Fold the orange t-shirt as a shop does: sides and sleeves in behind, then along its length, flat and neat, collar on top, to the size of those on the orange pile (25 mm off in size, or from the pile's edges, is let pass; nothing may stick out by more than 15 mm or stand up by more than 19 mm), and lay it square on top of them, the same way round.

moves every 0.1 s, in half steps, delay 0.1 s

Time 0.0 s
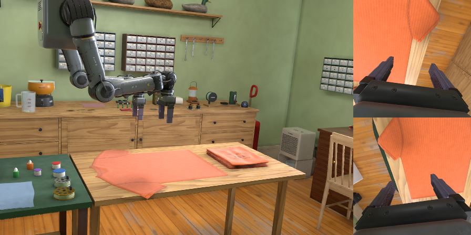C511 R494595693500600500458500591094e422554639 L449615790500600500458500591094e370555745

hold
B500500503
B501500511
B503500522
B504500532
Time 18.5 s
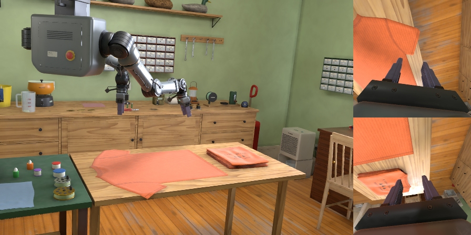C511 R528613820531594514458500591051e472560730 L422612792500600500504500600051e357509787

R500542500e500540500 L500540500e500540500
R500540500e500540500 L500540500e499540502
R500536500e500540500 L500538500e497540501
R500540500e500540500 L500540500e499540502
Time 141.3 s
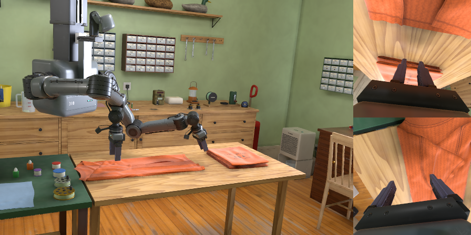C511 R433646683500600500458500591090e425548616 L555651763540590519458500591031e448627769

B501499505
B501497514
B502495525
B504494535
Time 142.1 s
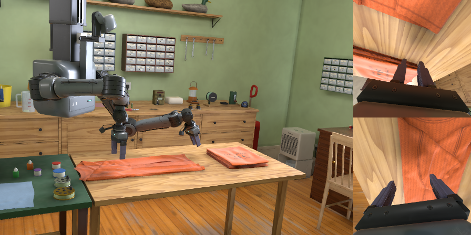C511 R436646689500600500443500582090e439548621 L543651789536590525443500582031e438627776

B507487570
B508487574
B508486577
B508486577
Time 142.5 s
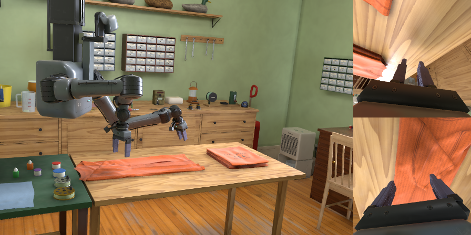C511 R439646698500600500426500567090e456548632 L521651820530590533426500567031e422627784

B508486577
B508486576
B508487573
B508488568
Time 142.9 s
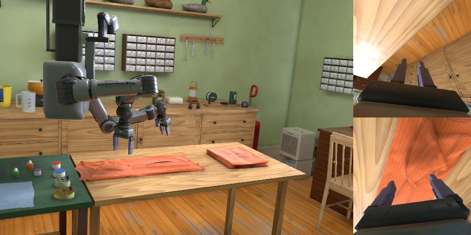C511 R439646709500600500412500548090e472548648 L491651846521590539412500548031e403627787

B507489562
B506489556
B505491548
B504493540
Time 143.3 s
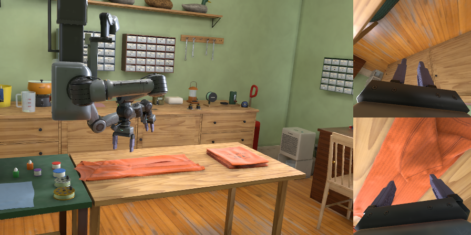C511 R438646717500600500405500531090e482548664 L463651861514590542405500531031e387627787

B503495530
B502496520
B501498510
hold
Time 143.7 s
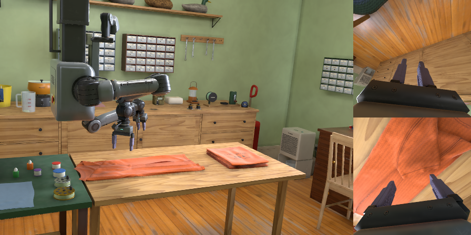C511 R437646720500600500403500523090e485548673 L450651866510590543403500523031e379627786

hold
hold
hold
hold
E490500
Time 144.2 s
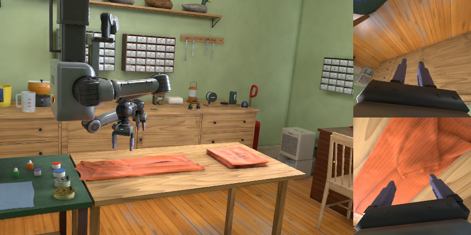C511 R437646720500600500403500523090e485548673 L450652866510590543403500523031e378627786

E467502
E434504
E402505
E379506
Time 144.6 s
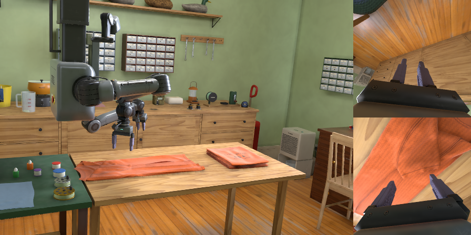C511 R437646720500600500403500523090e485548673 L450651866510590543403500523031e378627786

E370507
E376507
E397506
E431504
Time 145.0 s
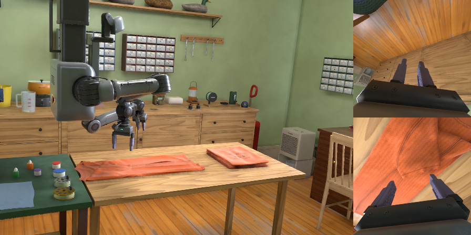C511 R437646720500600500403500523090e485548673 L450651866510590543403500523031e378627786

hold
hold
hold
hold
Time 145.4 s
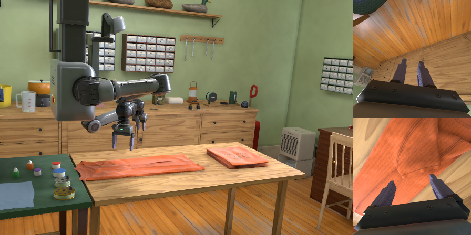C511 R437646720500600500403500523090e485548673 L450651866510590543403500523031e378627786

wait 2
R502500501
R518498504502496501500
R539496507504494500496
R551496508506492501500
R558496508508490501493
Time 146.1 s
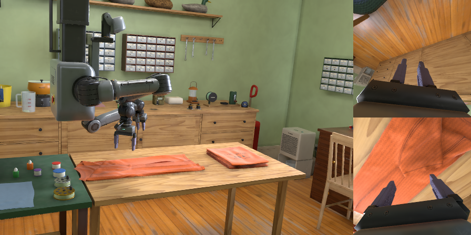C511 R441645721500600501402500520090e487547670 L450651866510590543403500523031e378627786

R563494511508488501500
R567494513509488500493
R573494513509488500500e516490455
R577492513511486500496e515490452
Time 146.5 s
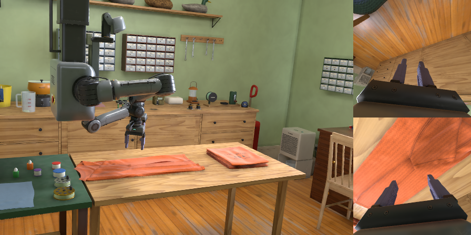C511 R455644723499600508401498512079e491546661 L450651866510590543403500523031e378627786

R584492514511486500500e512488455
R586494515511486500496
R586492515511484500500
R587492515511484500496
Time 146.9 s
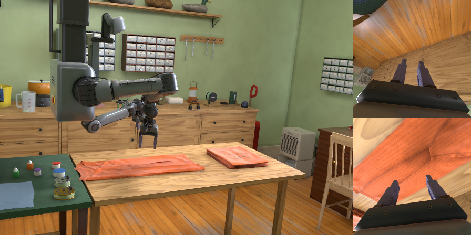C511 R473643727497599515400497500071e494544651 L450652866510590543403500523031e379628786

R589492516513484501500
R588492514513484501496e503500484
R588492514511484500500e501496492
R587490515511484500497e501502498
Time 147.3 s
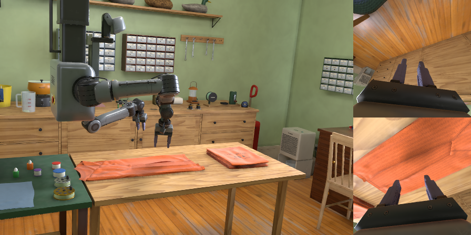C511 R493641730493597523401496487063e495545645 L450651866510590543403500523031e378627786

R585492516511486500500e499504506
R583492516511486500496
R581492515511486500500
R577492513511486500497
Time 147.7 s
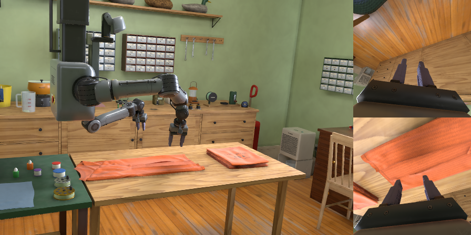C511 R512639733489595530403497475056e495545647 L450652866510590543403500523031e378627786

R574492511511486500500
R569494512509488500497
R563496511509490500500
R559496511509490500500
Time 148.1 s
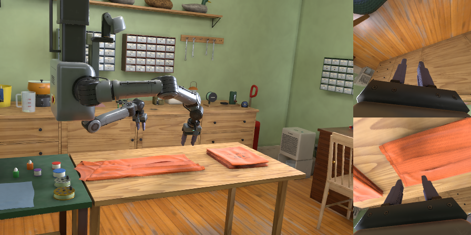C511 R529637736485592535406498465050e494548654 L450651866510590543403500523031e378627786

R551496508506492501500
R542496508504492500500
R524498504
hold
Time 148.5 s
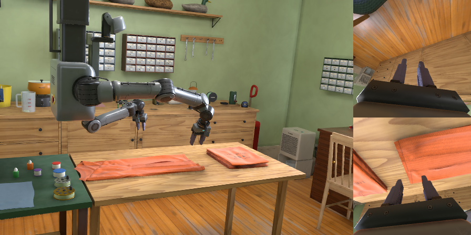C511 R540636738482590539409500458050e490553665 L450651866510590543403500523031e378627786

hold
hold
hold
L504498500
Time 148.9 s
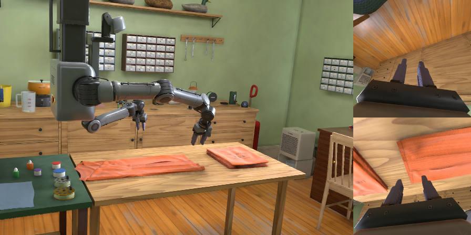C511 R541636738482590539409500458050e490554666 L450652866510590543403500523031e378627786

L517498497503504499500
L533496495505510498500
L549492489508514497500
L566488486512518497500
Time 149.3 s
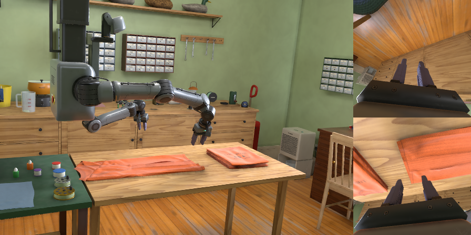C511 R541636738482590539409500458050e490554666 L454651865512589545403500526031e380627786

L583484481515522496500
L597478474516526494500
L613474463519532491500
L625470451522536490500
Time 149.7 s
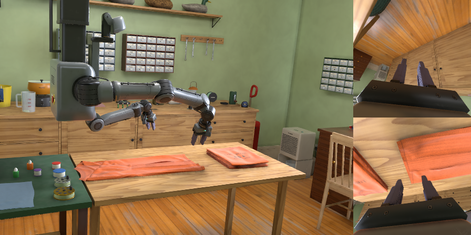C511 R541636738482590539409500458050e490554665 L472647861523583551409499542031e385625787

L634466437522540490500
L641462426525544489500e540480503
L646458410528548486500e539476507
L646456395528552486500e542474504
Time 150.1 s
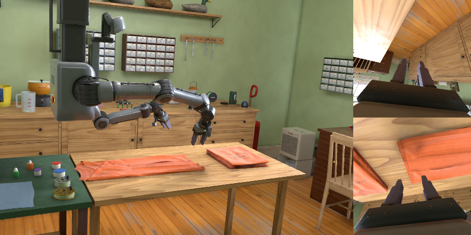C511 R541636738482590539409500458050e490554665 L501640848544571555425496566031e394621787

L644458376528554486500e546472501
L636460364528558486500e546468501
L624464352528560486500e544464500
L608472343530562487500e544462500
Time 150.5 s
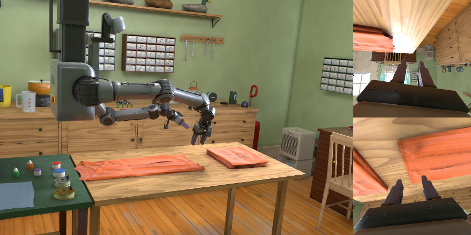C511 R541636738482590539409500458050e490554665 L533631822571554545457484589031e404614788

L591484337529564489500e541462501
R500500500 L573494338528564491500e541458501
L555506345528564495500e541454501
L534518357527562499500e539452502
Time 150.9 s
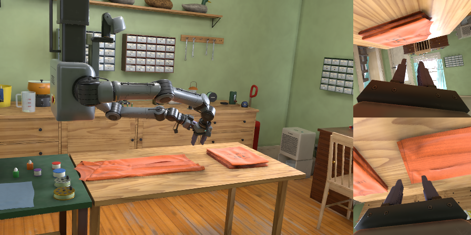C511 R541636738482590539409500458050e490554666 L553627787590540517498465594031e414605788

L516530371525560503500e538452499
L500540384524560506500e536448499
L485546401517558510500e534446498
L472548421514554517500e535442496
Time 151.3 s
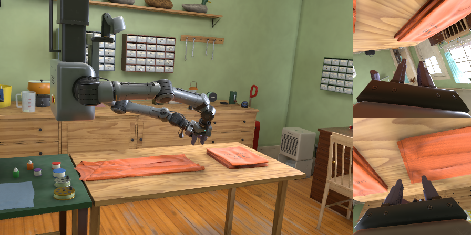C511 R541636738482590539409500458050e490554666 L558633758589542483539448576031e422594787

L461548445512548523500e533442495
L455546469509542528500e530442492
L450540495509536533500e527440488
L448528514509528535500e523440488
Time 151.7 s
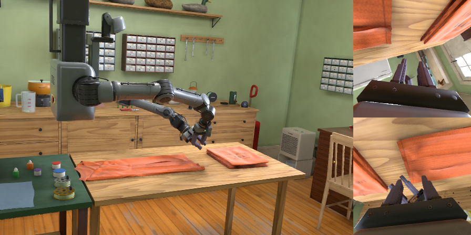C511 R541636738482590539409500458050e490554666 L550644746570557458571451551031e429582786

L447516529508520536500e524444487
L448506542507512538500e517446486
L452494548508506536500e517446486
L456484553507502534500e515448487
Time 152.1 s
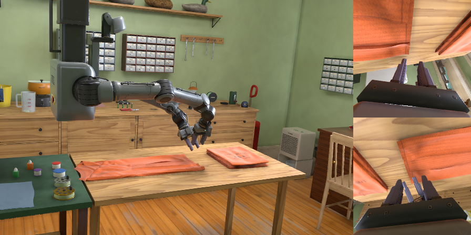C511 R541636738482590539409500458050e490554666 L539648752545575452588470536031e434570784

L463476553506498531500
L469472550506494527500
L473470545505492522500
L476472538504492520500e506470492
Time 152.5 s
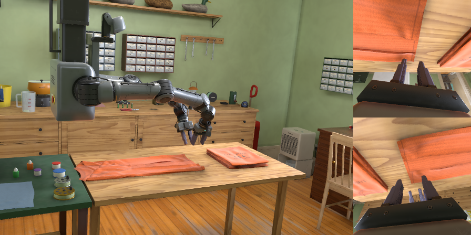C511 R541636738482590539409500458050e490554666 L531643763528586456592489537031e436560782

L482474529503494517500e505472489
L487480523503496512500e505480489
L491486516501496507500e504492495
L497492507e501496498
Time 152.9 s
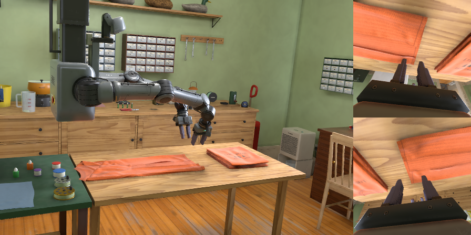C511 R541636738482590539409500458050e490554666 L526637771519590460591499541031e437555780

L499500502e500498500
Le503502499
hold
L500500500
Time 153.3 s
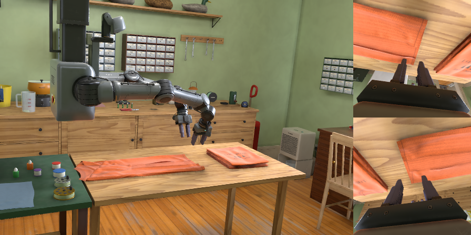C511 R541636738482590539409500458050e490554666 L526636772518590460591500542031e438554780

R500502500 L500502500
R500512500e503508493 L500512500e500510500
R500528500e503524493 L500528500e500528500
R498542499e502542496 L498544499e500542500
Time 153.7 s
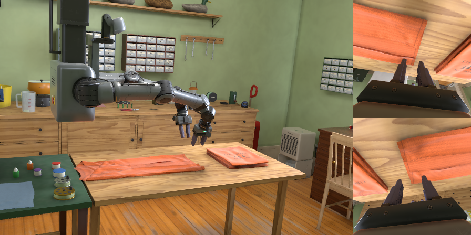C511 R541638738482590539409500458050e490555665 L526638772518590460591500542031e438555780

R498552499e500550500 L498550499e500548500
R500558500e499554502 L499556502e501552498
R502550501e499548502 L502550501e501546498
R500544500e500544500 L500544500e501544498
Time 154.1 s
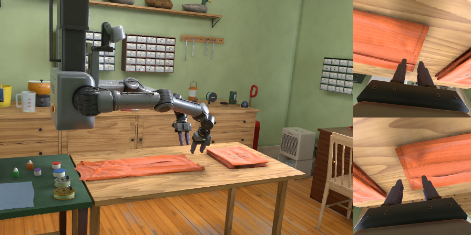C511 R541650738482590539409500458050e490565665 L526650772518590460591500542031e438566780

R500540500e501542498 L500540500e500540500
R500532500e502536496 L500534500e499534502
R500516500e502522496 L500518500e499522502
hold
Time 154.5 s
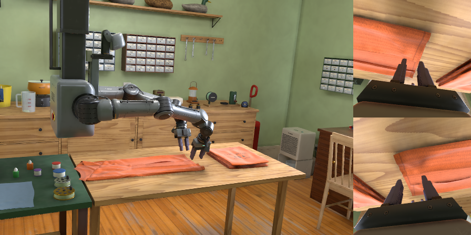C511 R541658738482590539409500458050e490574665 L526658772518590460591500542031e438575780

hold
hold
hold
R498504499500500500497 L498502499500500500505
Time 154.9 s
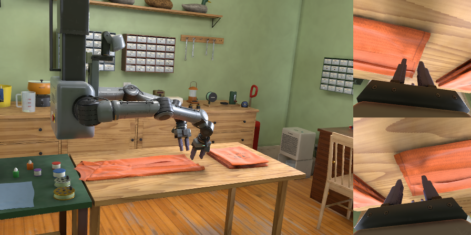C511 R541658738482590539409500458050e490575665 L526658772518590460591500542031e437576780

R498508499 L498506499
R499514497 L497512501502500501510
R497516497502500501500 L496516500
R497516497 L495516498500500500515
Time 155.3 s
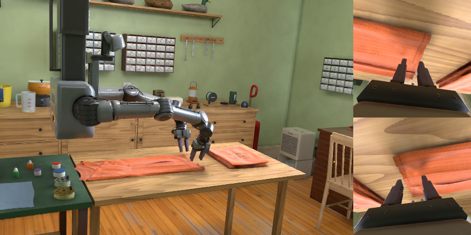C511 R541660738482590539409500458047e490576665 L525660772518590461591500542033e437577780

R496516498 L495516498
R496518498 L496516500
R498518499 L497516501
R501518498 L500516500
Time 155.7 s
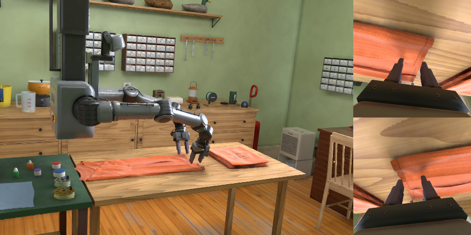C511 R540664737482590540409500458047e491578663 L524663771518590461591500542046e437578781

R500518500 L500518500
R500518500 L500520500
R500518500 L500518500
R500518500 L500516500
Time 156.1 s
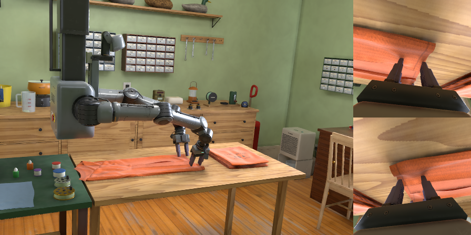C511 R540668737482590540409500458047e490581664 L524667771518590461591500542046e437581781

hold
R500502500500500500497 L500504500
R500500500500500500509
hold
hold
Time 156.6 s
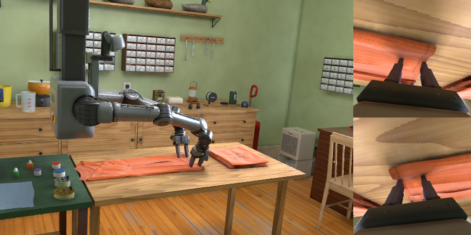C511 R540669737482590540409500458046e490582665 L524669771518590461591500542046e438583780

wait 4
R499502502
R499506502 L500504500
R498508504 L501504498
R498508504 L501504498
R498508504 L501502498
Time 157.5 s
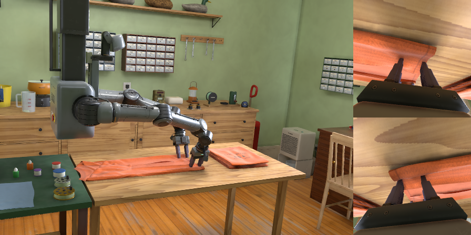C511 R540670738482590540409500458046e490583666 L524670771518590461591500542046e438583780

R497508503
R497508503 L500502500
L498504499
L498504499
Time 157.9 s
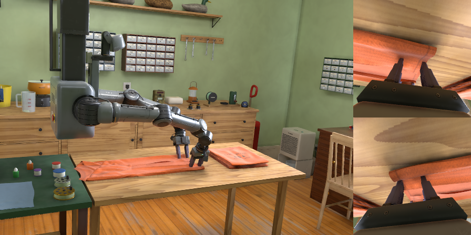C511 R540670738482590540409500458046e489584666 L525670771518590461591500542046e438583779

L500504500
R496508500500500500495 L499504497500500500496
R494508499 L496504498
R492508499500500500490 L495504498500500500490
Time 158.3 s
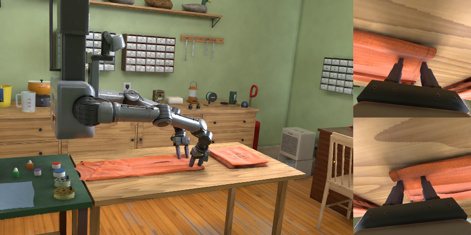C511 R540670738482590540409500458046e490584666 L525670771518590461591500542046e438584779

R490508498 L493504497
R490510498499500502490 L491506496500500500490
R490510498499500502494 L491506496500500500496
R488510497499500502490 L491506496499500502490
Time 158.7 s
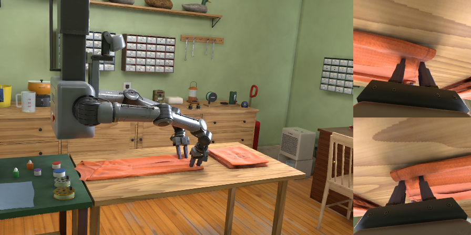C511 R540670738482590540409501458036e490583665 L524670770519590461591499542036e437583781

R488512497499500502490 L492506494499500502490
R486512496499500502490 L492508494500500500490
R486512496499500502496 L491508496500500500492
R488512497499500502491 L489508495499500502492
